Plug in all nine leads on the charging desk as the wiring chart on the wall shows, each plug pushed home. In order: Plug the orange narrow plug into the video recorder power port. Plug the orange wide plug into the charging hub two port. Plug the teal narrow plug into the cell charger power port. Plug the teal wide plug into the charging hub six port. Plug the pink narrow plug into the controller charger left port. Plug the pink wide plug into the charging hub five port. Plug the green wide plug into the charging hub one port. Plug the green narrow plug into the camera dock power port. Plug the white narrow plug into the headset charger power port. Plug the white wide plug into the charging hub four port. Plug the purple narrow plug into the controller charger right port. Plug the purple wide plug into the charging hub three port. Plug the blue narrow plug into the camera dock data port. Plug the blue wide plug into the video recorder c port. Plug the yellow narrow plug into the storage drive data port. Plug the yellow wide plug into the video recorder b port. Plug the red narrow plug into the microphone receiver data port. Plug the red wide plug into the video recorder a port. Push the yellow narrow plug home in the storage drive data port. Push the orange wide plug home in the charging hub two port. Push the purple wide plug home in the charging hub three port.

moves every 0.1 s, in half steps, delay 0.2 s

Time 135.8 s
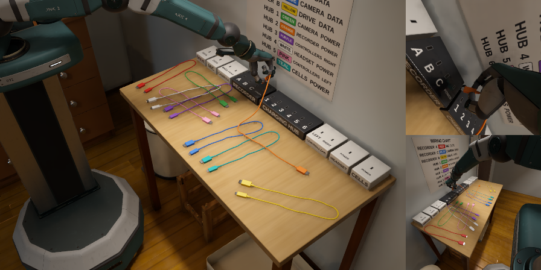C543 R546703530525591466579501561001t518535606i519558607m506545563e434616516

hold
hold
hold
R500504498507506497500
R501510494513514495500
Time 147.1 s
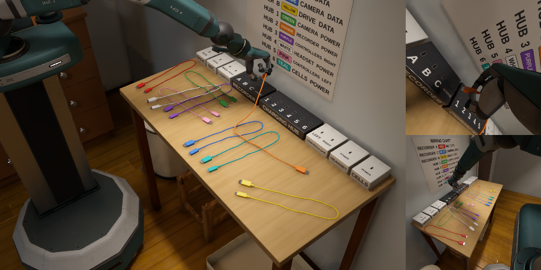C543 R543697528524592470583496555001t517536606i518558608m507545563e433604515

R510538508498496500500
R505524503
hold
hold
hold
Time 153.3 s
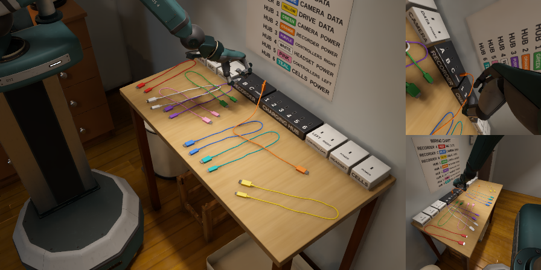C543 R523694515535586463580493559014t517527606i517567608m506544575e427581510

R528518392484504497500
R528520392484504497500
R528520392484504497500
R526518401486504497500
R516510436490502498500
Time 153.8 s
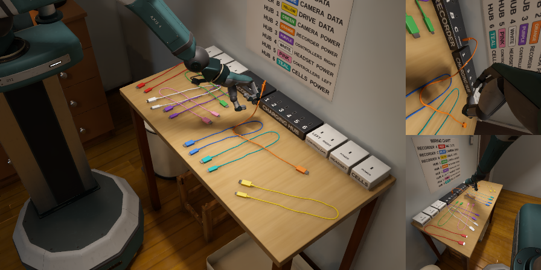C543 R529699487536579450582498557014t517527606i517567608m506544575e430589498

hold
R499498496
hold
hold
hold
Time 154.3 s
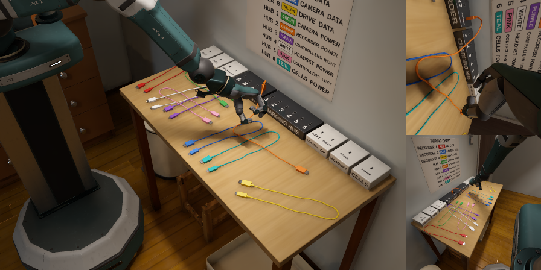C543 R531700479536577447583500556014t517527606i517567608m506544575e431592495

B504500500
B515500500
B530500500
B544500500
B553500500
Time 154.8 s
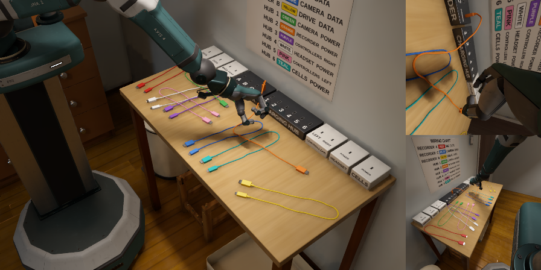C543 R535700474536576446583500556014t517527606i517567608m506544575e434592489

B556500500
B555500499
B548500499
B537500500
B521500500
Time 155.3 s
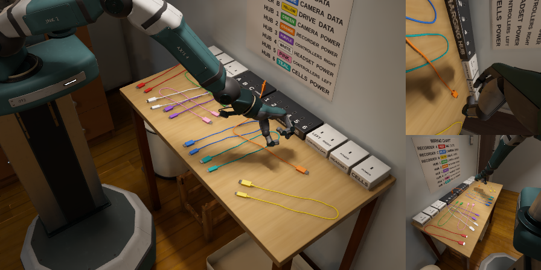C543 R551700450536577447583500556014t517527606i517567608m506544575e450592466

hold
hold
hold
hold
hold
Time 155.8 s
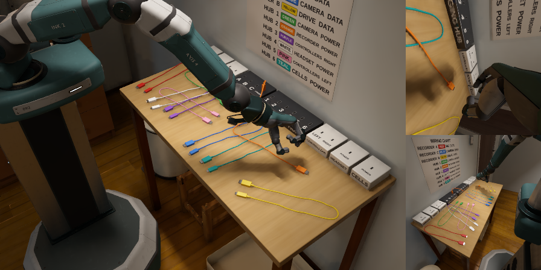C543 R553700446536577447583500556014t517527606i517567608m506544575e453592462

hold
R515526495
R529550490
R529552490
R522536495
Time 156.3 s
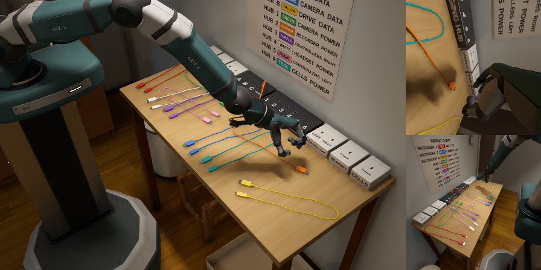C543 R556705445536577446583500556014t517527606i517567608m506544575e455599461

R511518498
hold
hold
R500500502500500500500
R502504500
R508520500504502501500
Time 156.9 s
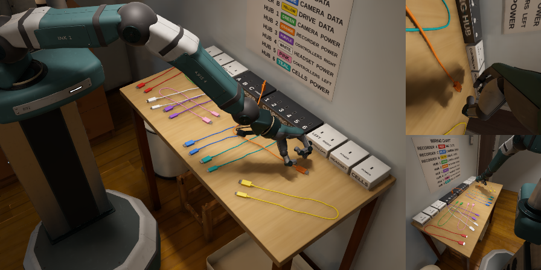C543 R559710444536576446583500556014t517527606i517567608m506544575e456606461

R514538501505504503500
R516542502505504503500
R512538501504502501500
R506528501502502500500
R502520500
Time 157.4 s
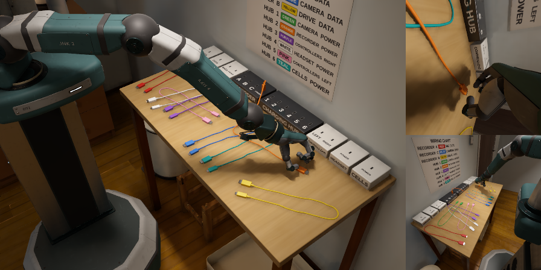C543 R562718444533579448585500553014t517527606i517567608m506544575e457617461

R502514502
R500512502
hold
R498506500500500500500
hold
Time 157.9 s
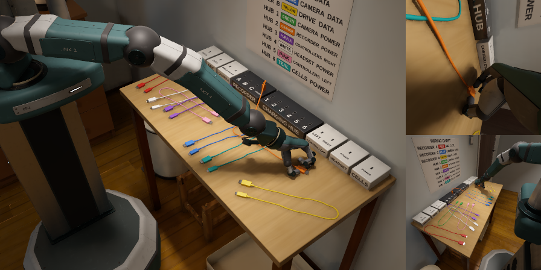C543 R563722444533579449585500553014t517527606i517567607m506544575e456621461

Ri500501501
Rt501504501i501496501
R498508500
Rt501504500i501495500
Rt500503500i500495500
Ri500495500
Rt500502500i500495500
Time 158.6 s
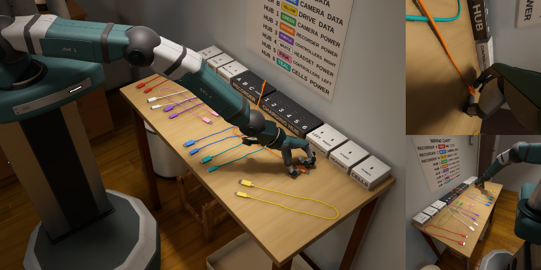C543 R563722444533579449585499553009t517530606i518564608m506544575e456621461

Rt500497500i500497500
Rt501499499i501498499m500500499
Rt501502498i501496498m500500497
Rt501506498i501494498
Rm500500497
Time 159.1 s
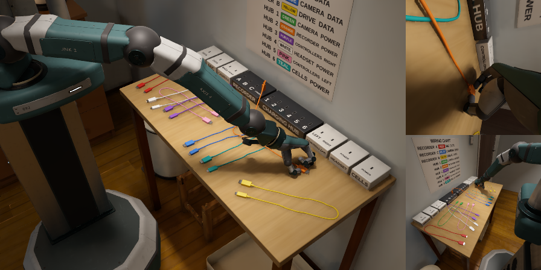C543 R563722444533579449585499553008t517530606i518562607m506544574e456621461

Rm500500497
Ri501494498m500500497
Rm500500497
Rm500500497
Rt500504499m500500497
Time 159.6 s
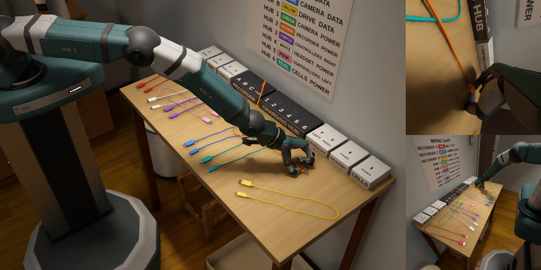C543 R563722444533579449585499553005t518533605i518561607m506544568e456621461

hold
Rm500500497
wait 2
Rt501506497i502491496m500501499
Rt501507497i502490496m500501499
R497500497
R497492497502502502500
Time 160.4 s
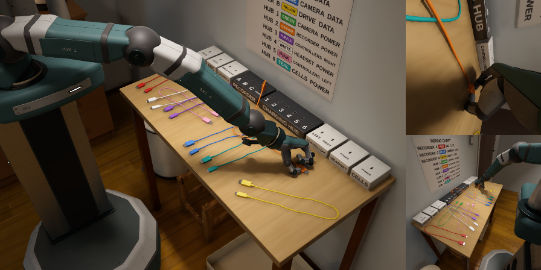C543 R563722444533579449585499553005t518533605i518561607m506545563e456621461

R498476498509508504500t500507497
R500462498519516508500t499505498i501493496
R500456500524522512500t499502499i500495497
R498458502526524512500
R492464508526524512500i501495497
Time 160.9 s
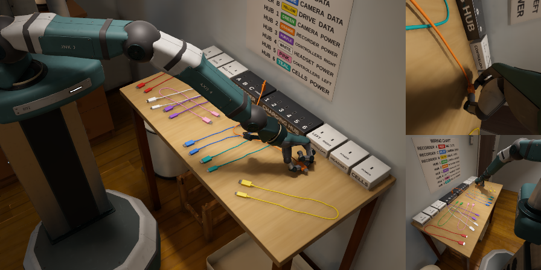C543 R563716444525585454589499546005t518533606i518561608m506545563e456615461

R486472515526526514500
R483480523526526514500
R477486528526526514500
R472492533526526514500
R472494535524526513500
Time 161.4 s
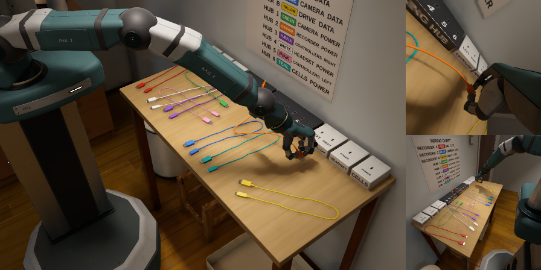C543 R559709449506596473597501524005t518533606i518560608m506545563e456607461

R469498538523526515500
R469498540521526515500
R467500540521528515500
R467500540521528517500
R469500540519528516500
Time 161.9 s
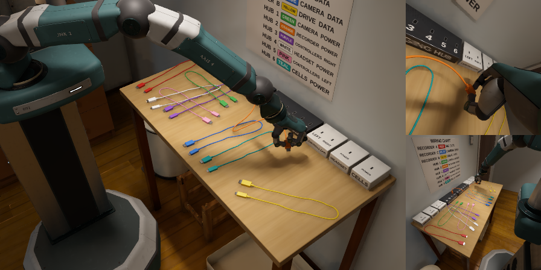C543 R550709460489599494599511501005t518533606i518560607m506545563e455601465

R466500542519530516500
R466498542517530516500
R466500542515530518500
R466500544515530518500
R466500544512532519500
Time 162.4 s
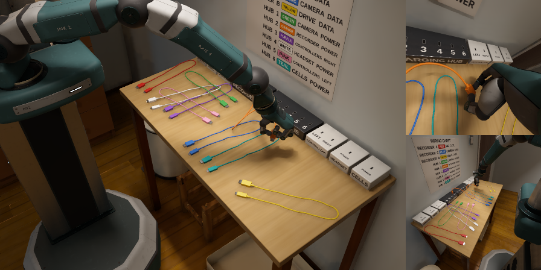C543 R540708471476596516593527477005t518533606i518560607m506545563e455597469

R466500542512532519500
R466500544510532519500
R464500543508532518500
R464498543506532518500
R463498545506532520500
